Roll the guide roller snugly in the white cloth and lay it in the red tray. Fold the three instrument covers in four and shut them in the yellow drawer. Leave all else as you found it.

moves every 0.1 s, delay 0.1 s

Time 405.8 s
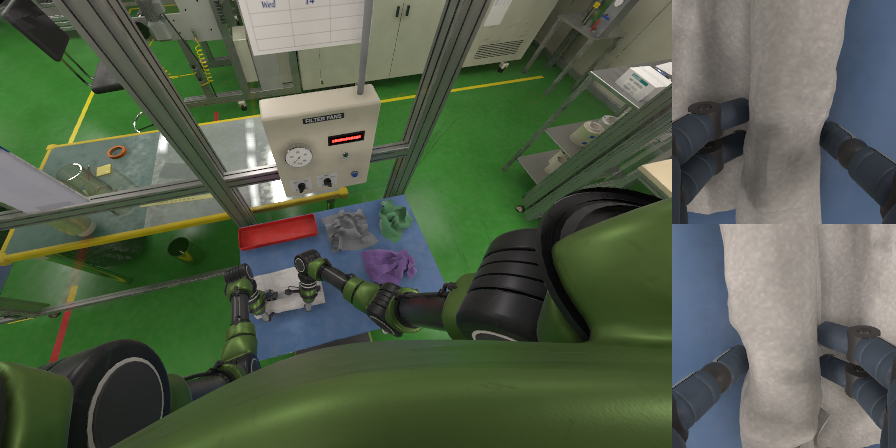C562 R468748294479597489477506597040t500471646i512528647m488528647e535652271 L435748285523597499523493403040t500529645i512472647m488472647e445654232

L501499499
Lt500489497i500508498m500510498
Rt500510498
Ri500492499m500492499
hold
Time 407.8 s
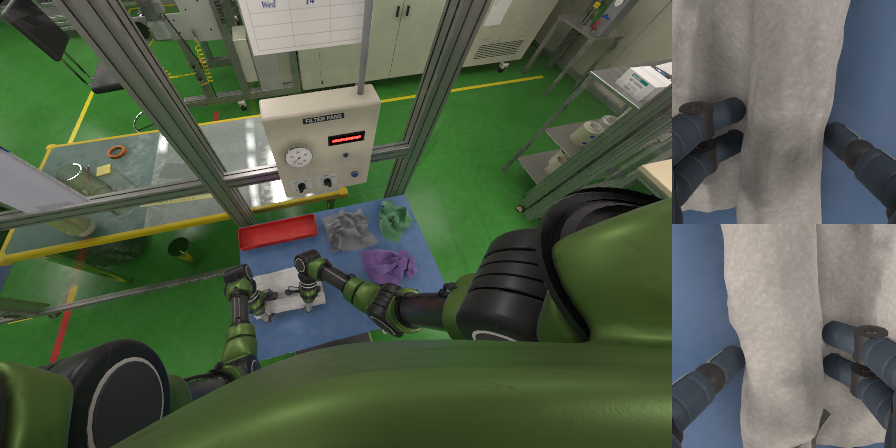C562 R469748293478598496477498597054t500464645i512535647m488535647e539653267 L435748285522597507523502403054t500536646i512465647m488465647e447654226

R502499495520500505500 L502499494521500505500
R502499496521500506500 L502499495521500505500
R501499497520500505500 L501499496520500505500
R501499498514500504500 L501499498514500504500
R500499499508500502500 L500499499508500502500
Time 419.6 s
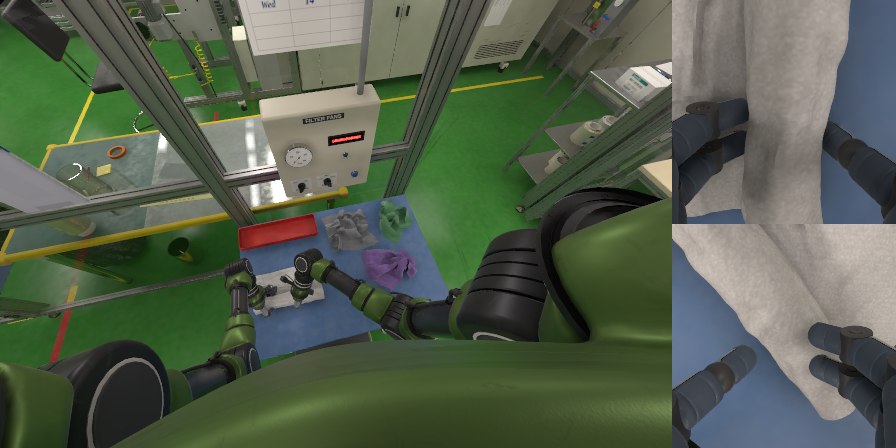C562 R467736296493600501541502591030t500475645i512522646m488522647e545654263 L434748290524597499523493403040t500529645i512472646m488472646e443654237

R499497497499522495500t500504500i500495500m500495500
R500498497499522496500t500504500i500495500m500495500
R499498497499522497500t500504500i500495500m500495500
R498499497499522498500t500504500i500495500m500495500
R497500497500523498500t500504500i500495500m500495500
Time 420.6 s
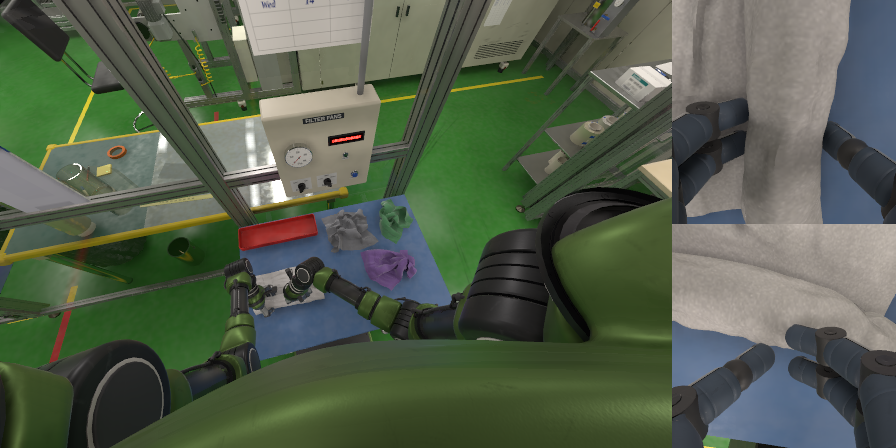C562 R465736294500600500588500547005t500486646i512508647m488508647e551654259 L434748290524597499523493403040t500529645i512472646m488472646e443654237

R495502497501522500500t500506500i500496500m500496500
R496503497500520500500t500506500i500497500
R497505497500514501500t500505500
R498507498t500502499i500498499m500497499
R499508499t500505497i500496498m500495498
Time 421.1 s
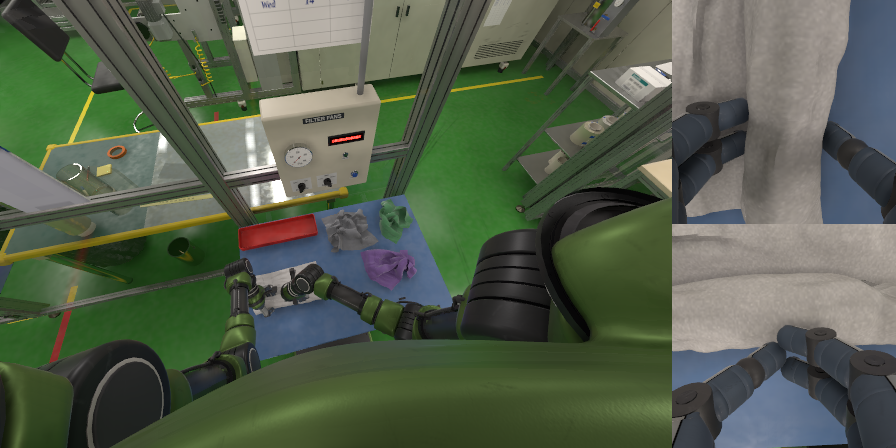C562 R463737293500600500597500524000t500493646i512504647m488504647e552654259 L434748290524597499523493403040t500529645i512472646m488472646e443654237

R500508499t500507496i500494497m500494497
R501506499t500509496i500493497m500493497
R501503499t500502499i500498499m500498499
Rt500501500i500499500m500499500
hold
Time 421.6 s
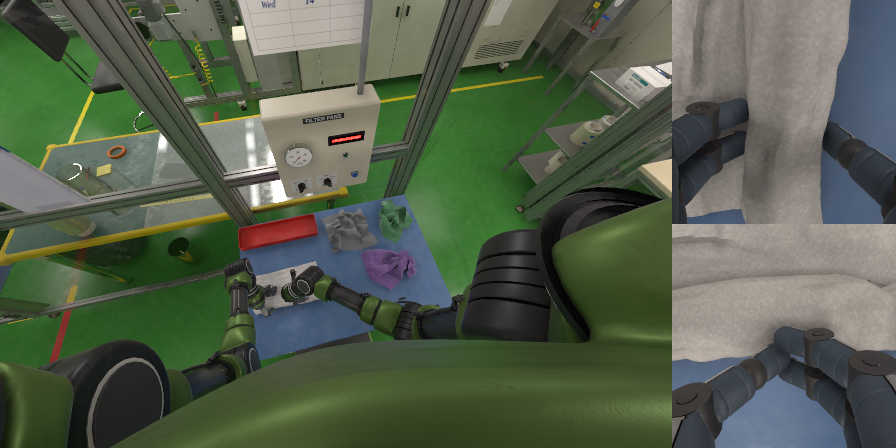C562 R463740293500600500597500524000t500494645i512503646m488503646e552654259 L434748290524597499523493403040t500529645i512472646m488472646e443654237

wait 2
R501501499
R501502499
hold
R500502500t500503499i500496499m500496499
R500502500t500506497i500494498m500493497
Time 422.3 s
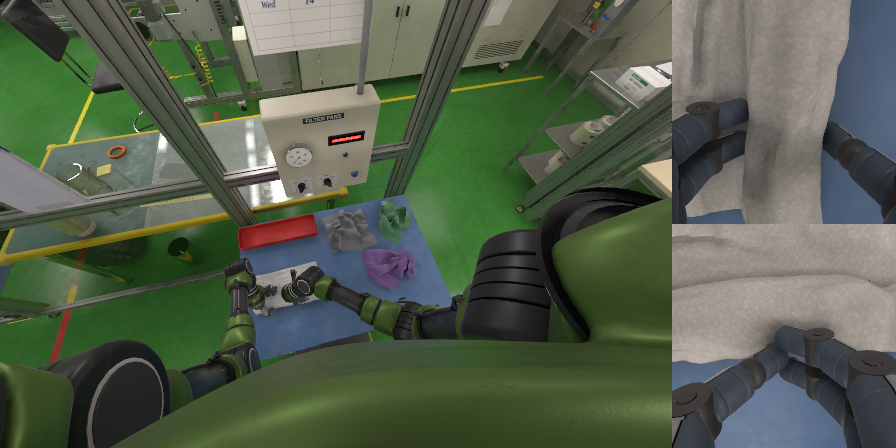C562 R463740293500600500597500524000t500494645i512503646m488503647e552654259 L434748290524597499523493403040t500529645i512472646m488472646e443654237

Rt500508496i500493497m500492496
R501502499m500493497
hold
hold
Lt500492498i500506499m500506499
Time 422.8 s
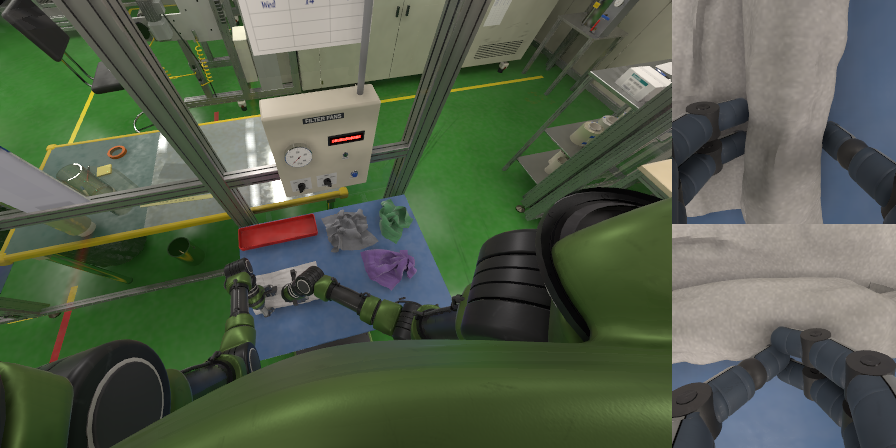C562 R463741293500600500597500524000t500495644i512501645m488501646e551654259 L434748290524597499523493403040t500529645i512472646m488472646e443654237

Lt500499500i500499500m500499500
Lt500508500i500492500m500492500
Lt500511500i500490500m500489500
Lt500511500i500490500
Lt500506500i500494500
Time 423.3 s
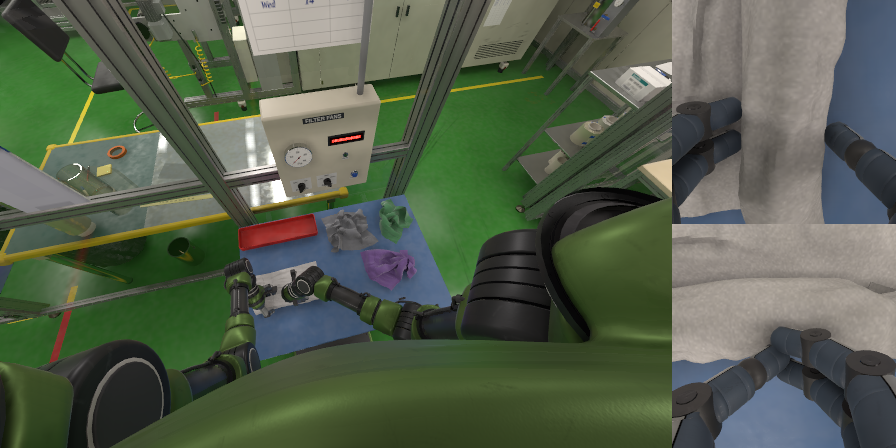C562 R463741293500600500597500524000t500495644i512501645m488501646e551654259 L434748290524597499523493403060t500539645i512462646m488462647e443654237

Lm500498500
Li500499500
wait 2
R500502501 L500499500
R500501504 L500499502501500501500
R499501507 L500499503502500501500
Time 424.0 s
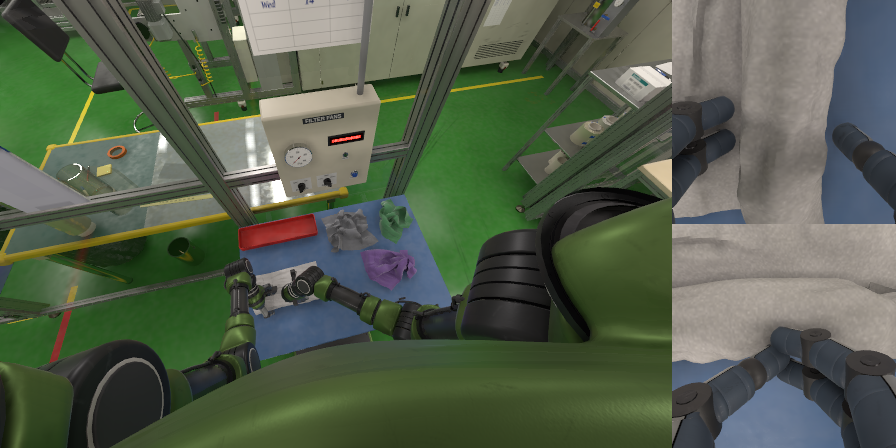C562 R462741294500600500597500524000t500495644i512501645m488501646e551654259 L433748290523597499523493403062t500540645i512461646m488461647e443654237

R499501509 L500499504503500501500
R498502510500500499500 L499499504503500501500
R498502510 L499499504503500501500
R498502510 L499499504503500501500
R499502510 L499499504503500501500
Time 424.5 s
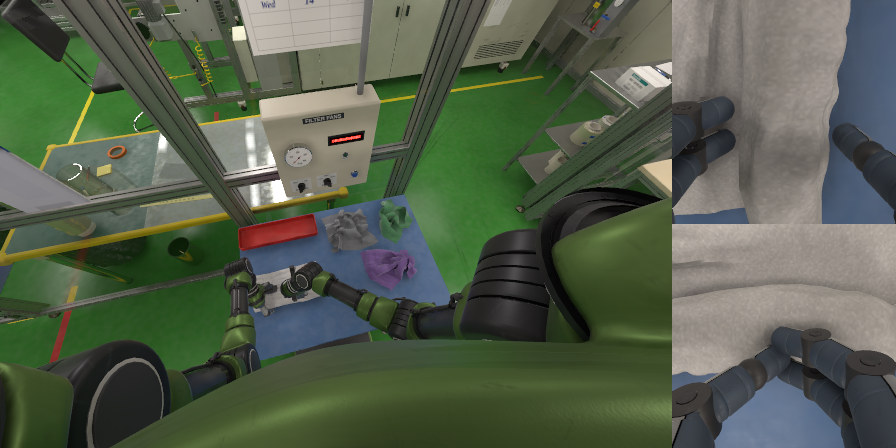C562 R461740298500600500597500523000t500495644i512501645m488501646e548654261 L433748292522598503523498403062t500540645i512461646m488461647e443654236

R499502510 L500499504503500500500
R499502510 L500499504503500500500
R499502510 L500499504503500501500
R499502510 L499499504503500501500
R499502509 L499499504503500501500
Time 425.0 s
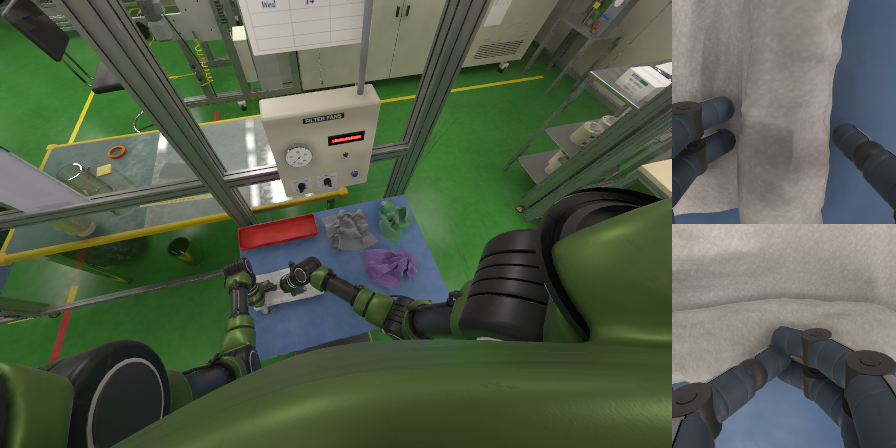C562 R460740302500600500597500523000t500495644i512501645m488501646e545654263 L433748294521598507523502403062t500540645i512461646m488461647e443654235

R499502509 L499499504503500501500
R499502510 L500499504503500501500
R499502510 L500499504503500501500
R499502508 L500499503503500500500
hold
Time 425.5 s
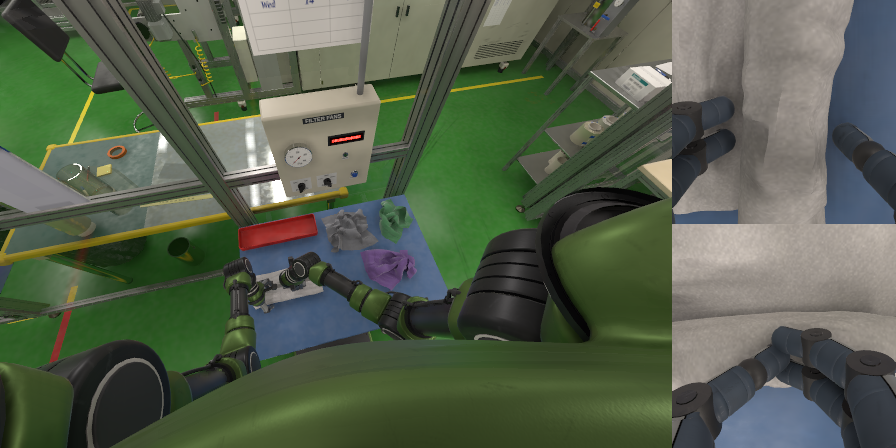C562 R459740306500600500597500523000t500495644i512501645m488500645e543654265 L432747296520597511523506403062t500540645i512461646m488461647e444654235

hold
R501502500
hold
hold
R501498500
R501494499
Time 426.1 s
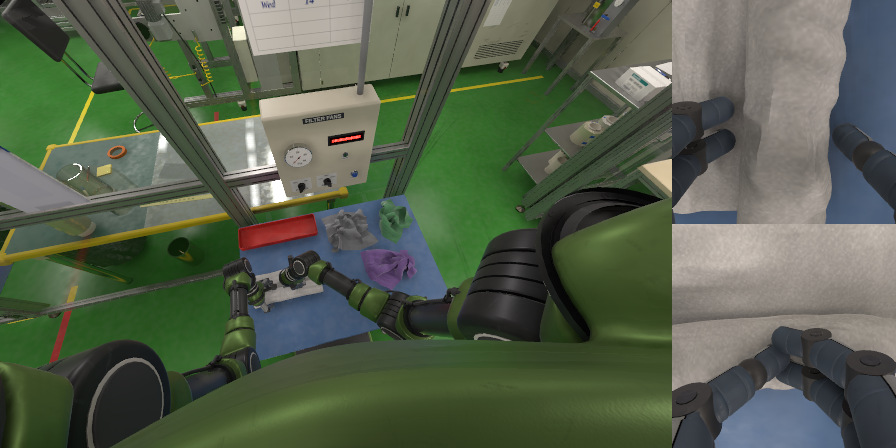C562 R459740307501600500597499524000t500495644i512501645m488500645e542654265 L432747297520597512523507403062t500540645i512461646m488461647e444654235

R502490498501501501500
R502489495
R504491490
R505495484
R506498482i500495498m500495497
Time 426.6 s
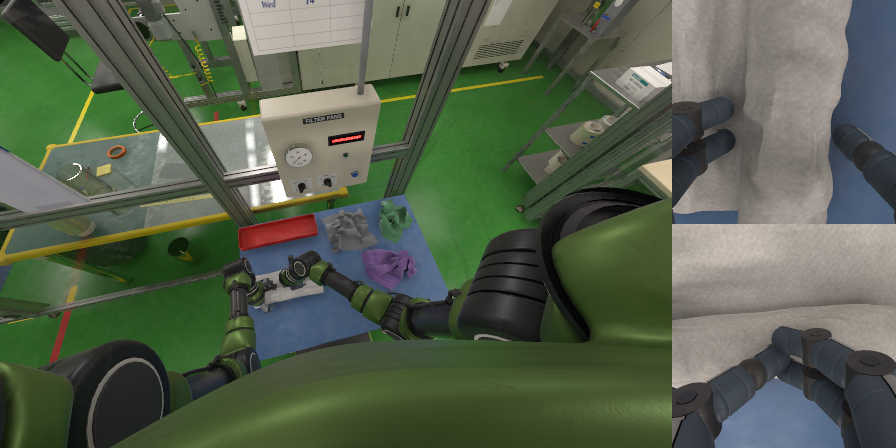C562 R460737304500600501597500523000t500495644i512501645m488501646e546654263 L432747296520597512523507403062t500540645i512461646m488461647e444654234

R505501483
R504504488t500504498i500497499m500497498
R502506494t500501500i500500499m500501500
R501508497i500499500
R501509499t500501500i500500499
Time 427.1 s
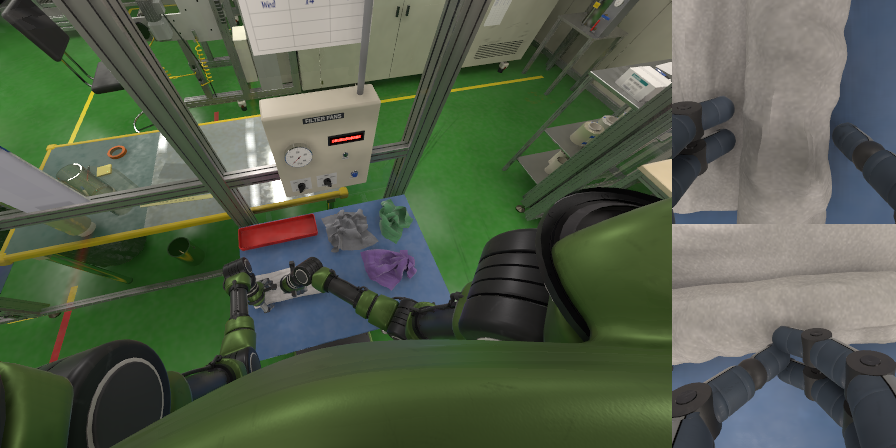C562 R461738300500600501597500523000t500495644i512502646m488502646e548654261 L432747297520597512523507403062t500540645i512461646m488461647e444654234

Rt500501500i500499500
hold
Rt500503499i500497499m500496499
Rt500506497i500494498m500493498
Rt500508496i500493497m500492497
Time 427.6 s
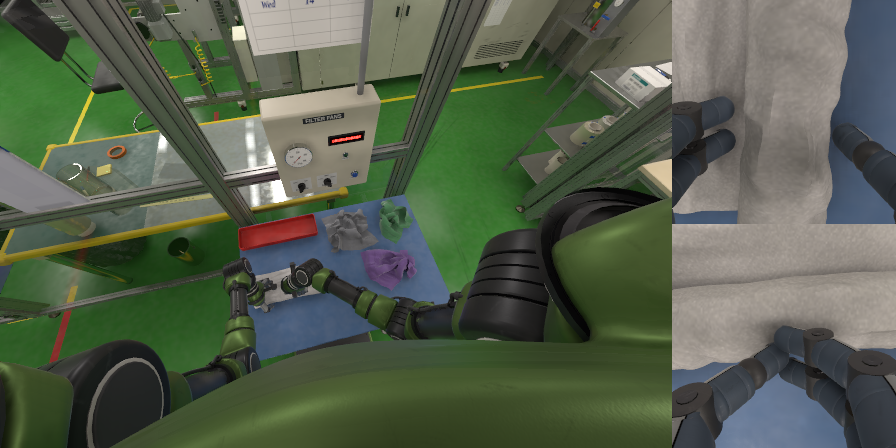C562 R461740300500600501597500523000t500495644i512501646m488501646e548654261 L432747297520597512523507403062t500540645i512461646m488461647e444654234

hold
hold
R500500499
R500501499
R501502499
R501502499
R501503499
R501502499
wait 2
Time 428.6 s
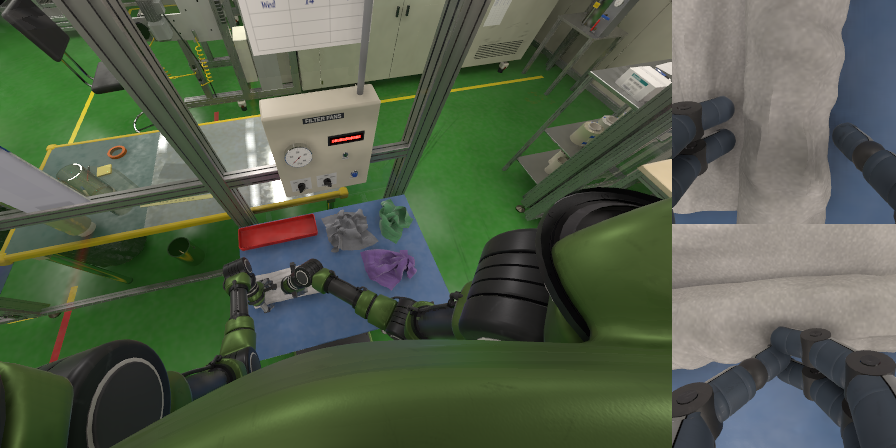C562 R461741300500600501597500523000t500495644i512501645m488501646e547654262 L432747297520597512523507403062t500540645i512461646m488461647e444654235

hold
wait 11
L500499500
R500501502 L500499501
R499501506 L499500503
R498501509 L499500504
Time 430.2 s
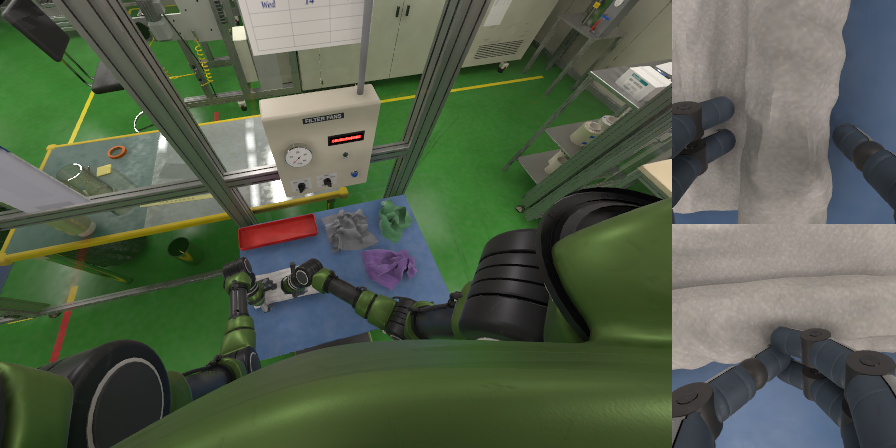C562 R461741301500600501597500523000t500495644i512501645m488501646e547654262 L432747297520597512523507403062t500540645i512461646m488461647e443654235

R498501510 L499500505
R498502510 L499499505
R499502509 L499499505
R499502509 L499499504
R499501509 L499500504
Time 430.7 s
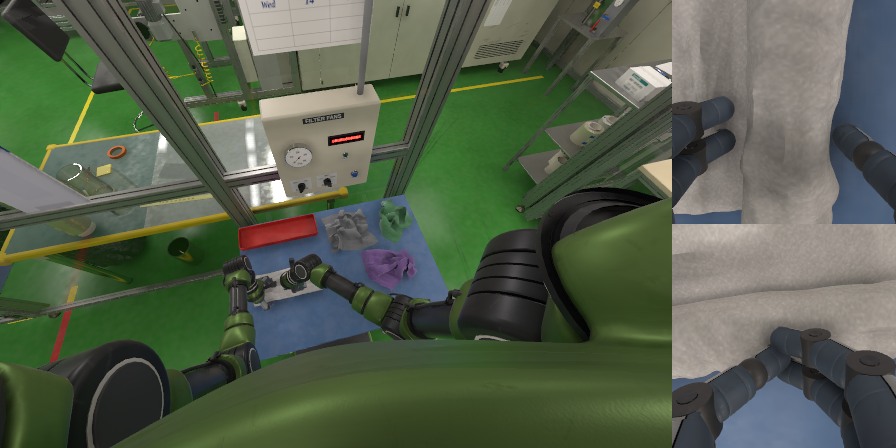C562 R460741305500600501597500523000t500495644i512501645m488501646e544654264 L431747299520597512523507403062t500540645i512461646m488461647e443654237

R499502510 L499500504
R499502510 L499500505
R499502510 L499499505
R499502510 L499499505
R499502509 L499499505
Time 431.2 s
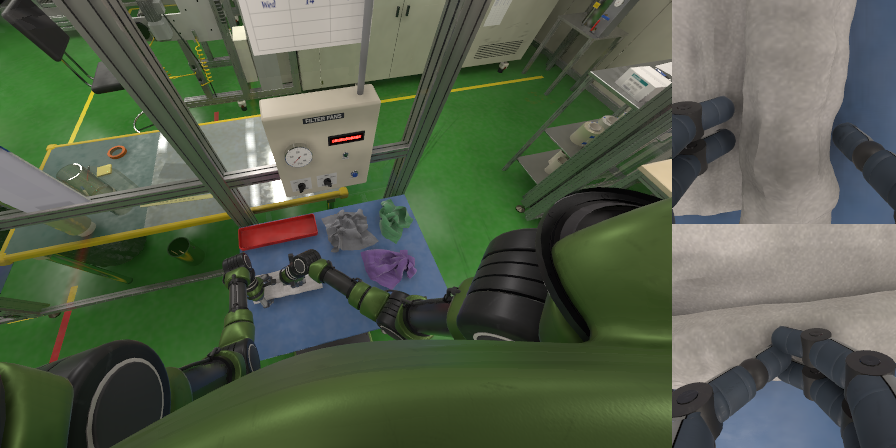C562 R459740310499600501597500523000t500496644i512501646m488501646e542653266 L431747301520597512523507403062t500540645i512461646m488461647e442654239

R500502509 L499499504
R500502509 L500499504
R499502510 L500500504
hold
hold
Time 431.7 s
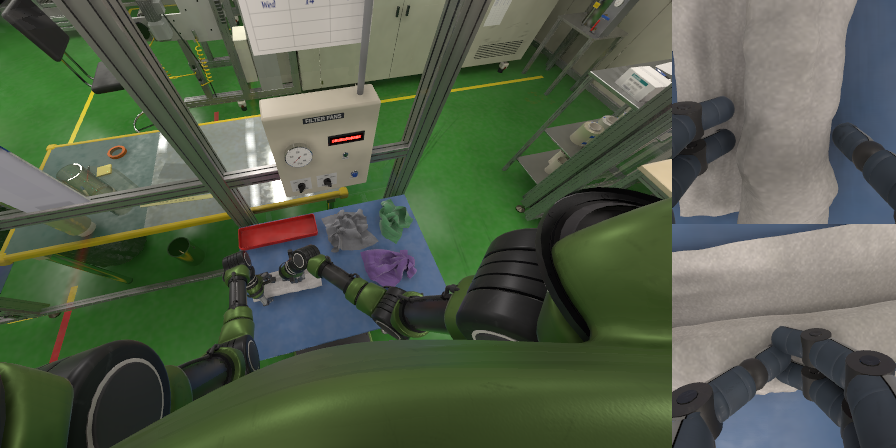C562 R458740314500600501597500523000t500496644i512501646m488500645e539653269 L430748303520597512523507403062t500540645i512461646m488461647e441654241

L500499500
hold
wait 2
R502498499
R502494499499499499500
R502490498
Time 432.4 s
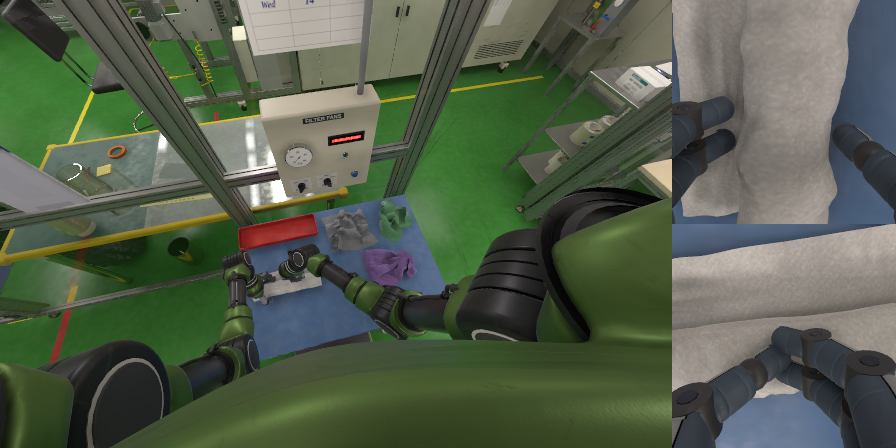C562 R458740314500600501597500523000t500495644i512501646m488501646e539653268 L430747304520597512523507403062t500540645i512461646m488461647e441654241

R502489496t500506498i500495498
R503492490t500507497i500494498
R505496484
R505498481
R505500482t500503499i500498499m500499499
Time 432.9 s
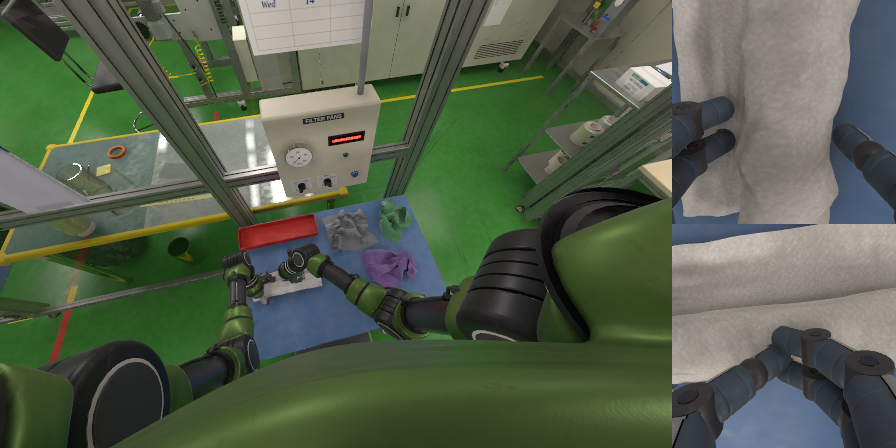C562 R459737311501600500597500524000t500495644i512501646m488501646e542653266 L430747303520597512523507403062t500540645i512461646m488461647e441654241

R504503487
R502506493t500499500i500501500m500501500
R501508497
R500509499t500501500
Ri500499499m500499499
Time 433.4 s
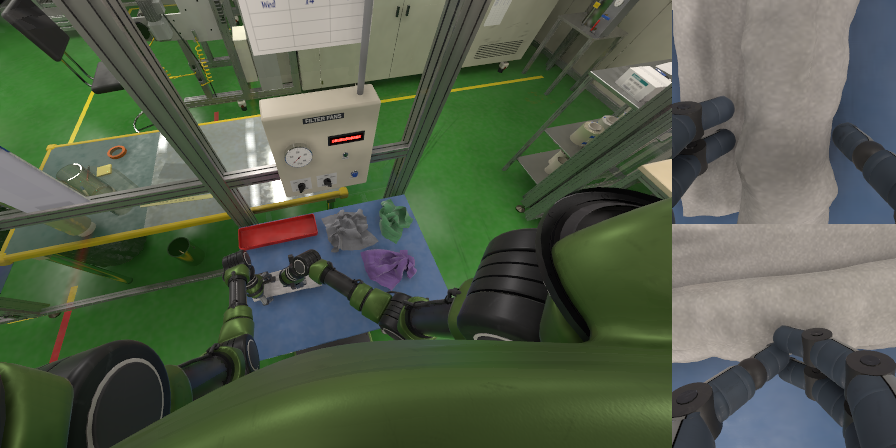C562 R460739307501600500597500523000t500494645i512502646m488502646e543654265 L430747303520597512523507403062t500540645i512461646m488461647e441654241

hold
Rt500503499i500496499m500496499
R501500499t500506497i500494498m500493498
Rt500508496i500492497m500492497
hold
Rm500493497
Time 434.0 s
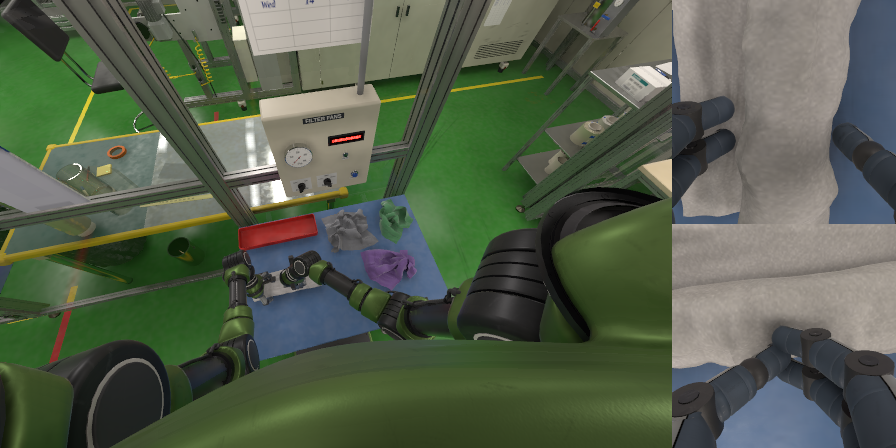C562 R460740307501600500597500523000t500496644i512501646m488501646e543654265 L430747303520597512523507403062t500540645i512461646m488461647e441654241

hold
R501501500
hold
R501502500
R500502499
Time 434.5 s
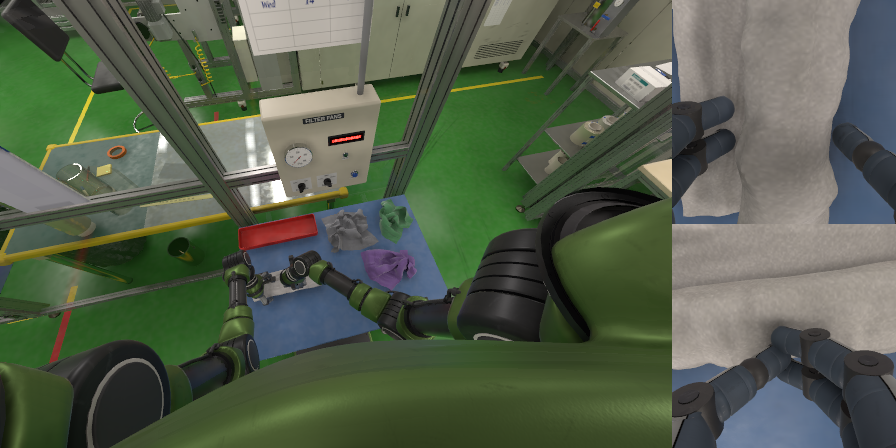C562 R460741307500600500597500523000t500496644i512501646m488501646e543654265 L430747303520597512523507403062t500540645i512461646m488461647e441654241

R500502499
hold
hold
hold
hold
hold
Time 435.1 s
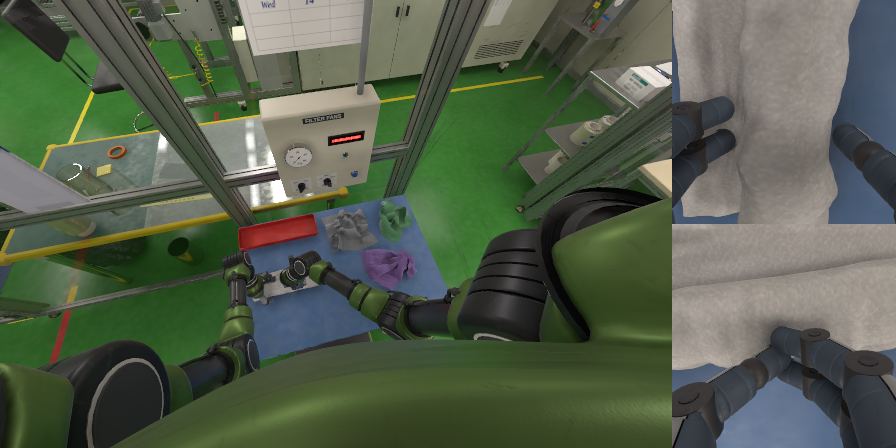C562 R460741307500600500597500523000t500496644i512501646m488501646e543654265 L430747304520597512523507403062t500540645i512461646m488461647e441654241

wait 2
R501501500
R500501503 L500499502
R499501506 L500499503
R498501509 L499499505
R498502510 L499500505
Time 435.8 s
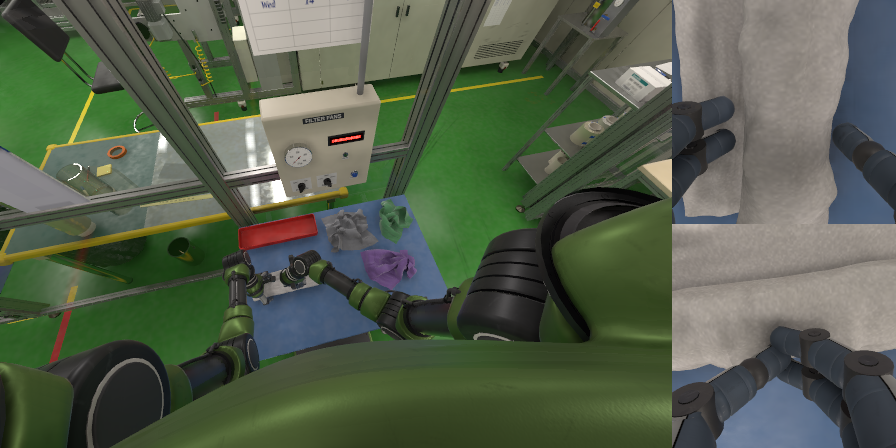C562 R459741308500600500597500523000t500496644i512500645m488501646e542653266 L430747304520597512523507403062t500540645i512461646m488461647e441654242

R498502510 L499500505
R499502509 L500500504
R499502509 L500499505
R499502509 L499499505
R499502509 L499499505
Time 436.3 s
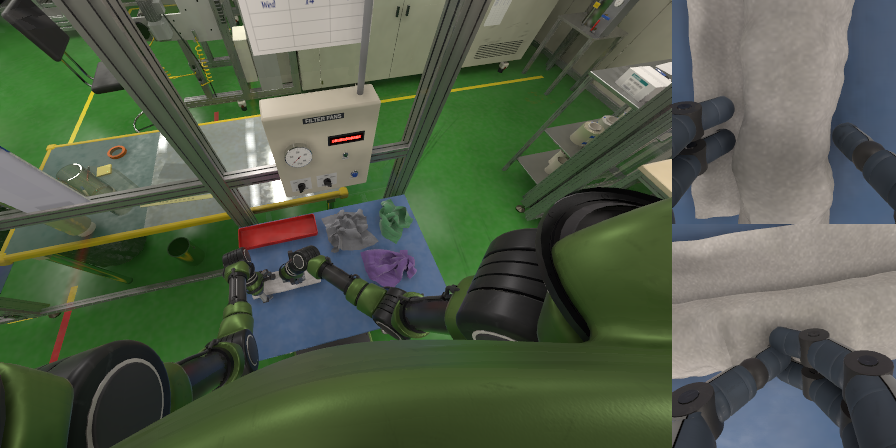C562 R458741313500600500597500523000t500495644i512500645m488501646e539653268 L430747307520597512523507403062t500540645i512461646m488461647e440653245

R499503509 L499500504
R499503509 L500500504
R499503510 L500500505
R499503510 L500499505
R500503510 L499499505
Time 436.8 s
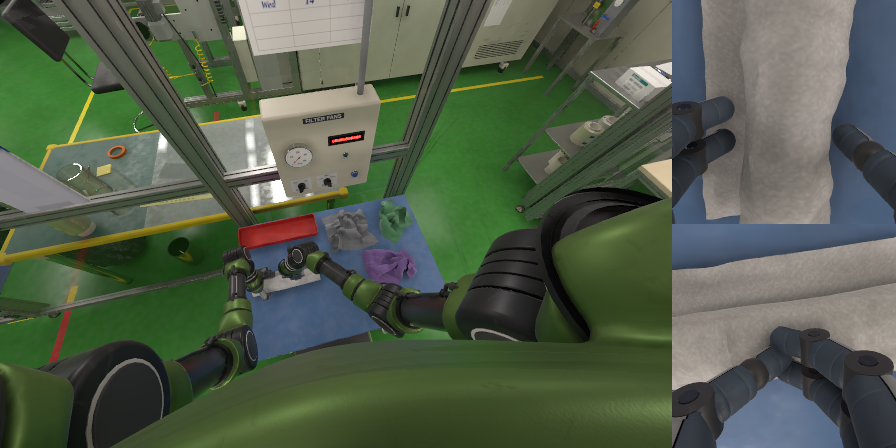C562 R457740317500600500597500523000t500496644i512501646m488501646e536652271 L429748309520597512523507403062t500540645i512461646m488461647e439653247

R500503509 L499499505
R500503508 L499500505
R500503506
R501503503
L501499500
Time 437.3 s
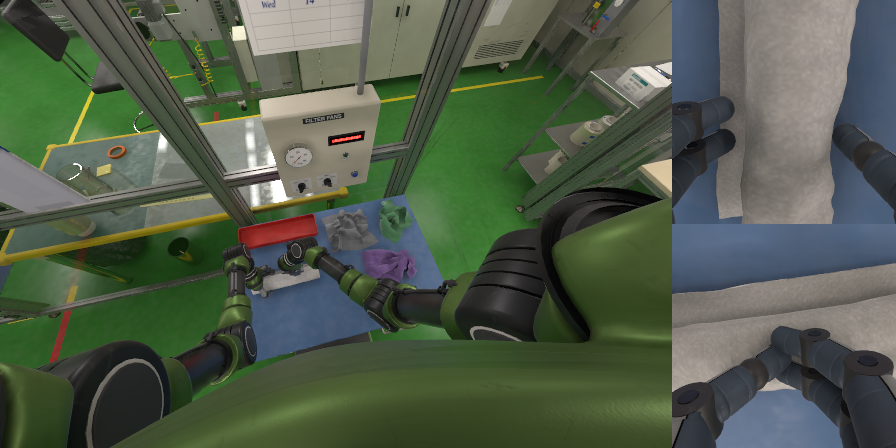C562 R456740321500600500597500523000t500496644i512501646m488500646e534651274 L429748311520597512523507403062t500540645i512461646m488461647e439653249

hold
hold
R502498499
R502494498
R502491497
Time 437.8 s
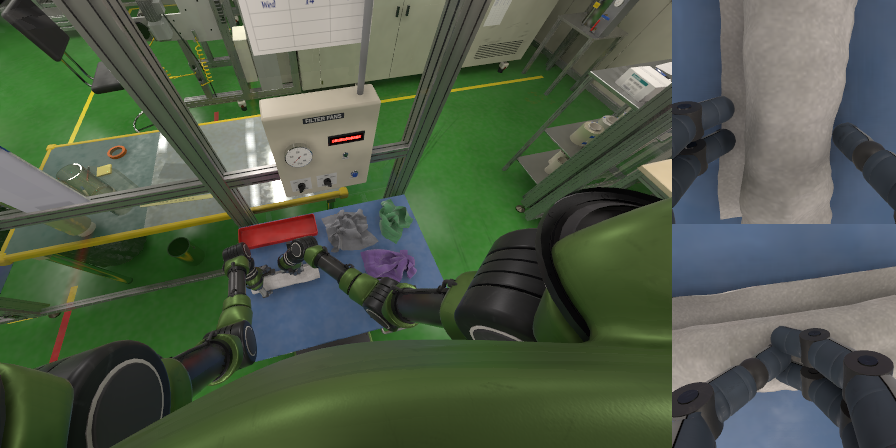C562 R457740321501600500597500523000t500496644i512501646m488500646e535651273 L429747311520597512523507403062t500540645i512461646m488461647e439653249

R502490494
R503492489501500501500
R505495483
R505498480
R505500481500500500500t500502499i500500499m500500499
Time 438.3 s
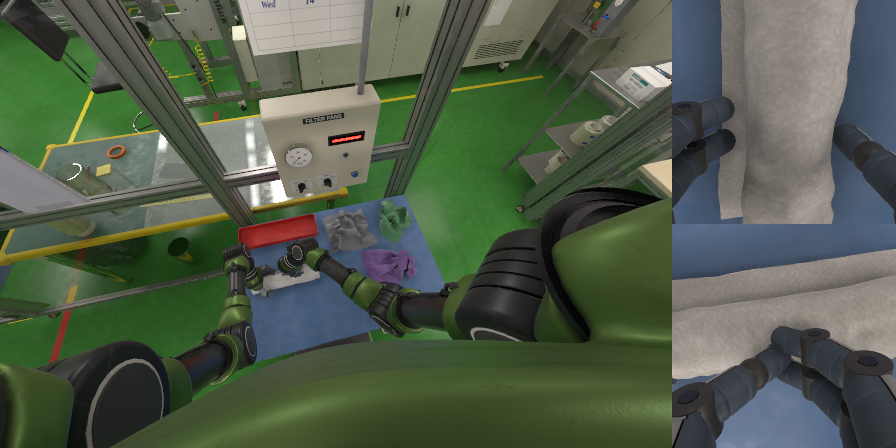C562 R458737316500600500597500523000t500496644i512501646m488501646e539653269 L429747311520597512523507403062t500540645i512461646m488461647e439653248

R503503487
R503506493t500501500m500500499
R501508497t500501500i500499500m500500499
R501509498i500499500
Rt500500499i500499500
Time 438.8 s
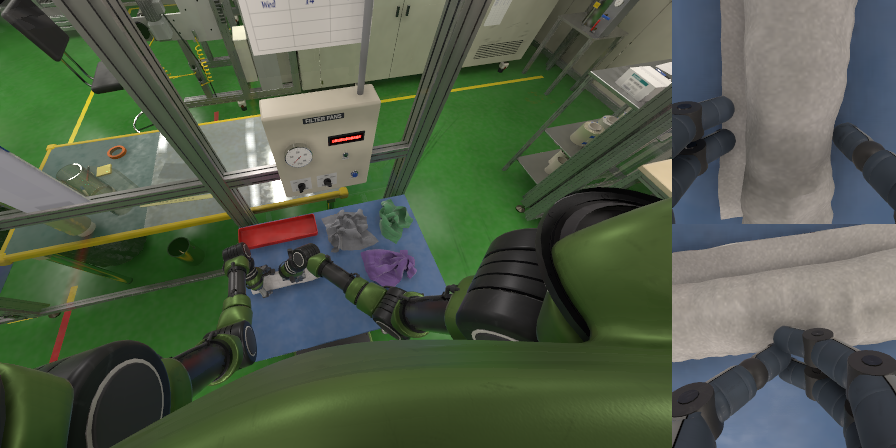C562 R458740313500600500597500523000t500495644i512503646m488503646e540653268 L429747311520597512523507403062t500540645i512461646m488461647e439653248

R501503499i500500499
Rt500504498i500495498m500494498
Rt500508497i500492497m500491497
hold
Rt500507497
Rm500493497
hold
R500501499
R500502499
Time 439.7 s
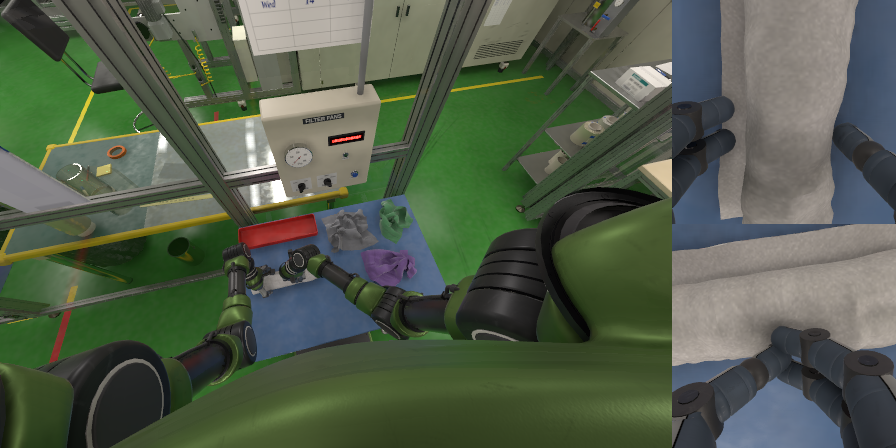C562 R458741313500600500597500523000t500496644i512501646m488501646e539653268 L429747311520597512523507403062t500540645i512461646m488461647e439653248

R500503499
hold
R501502500
hold
hold
hold
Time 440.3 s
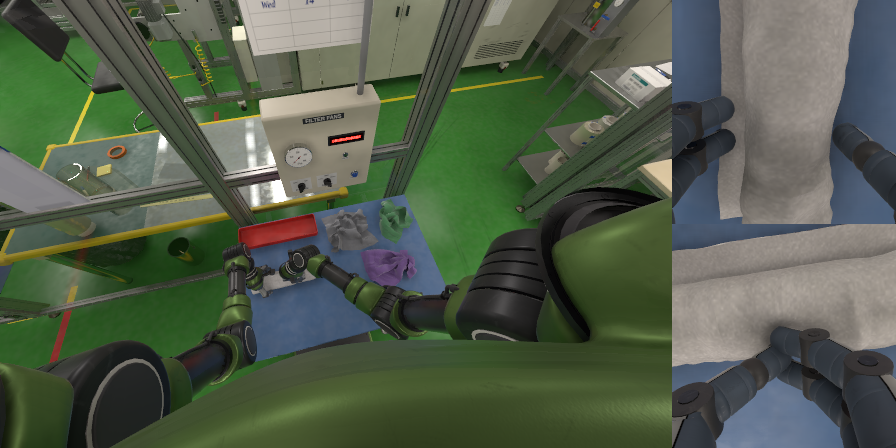C562 R458741313500600500597500524000t500496644i512500645m488501646e539653268 L429747311520597512523507403062t500540645i512461646m488461647e439653249

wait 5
R500501504 L500499502
R499501508 L499499504
R498501512 L499499506
R498502513 L499500506
R498502514 L499500506
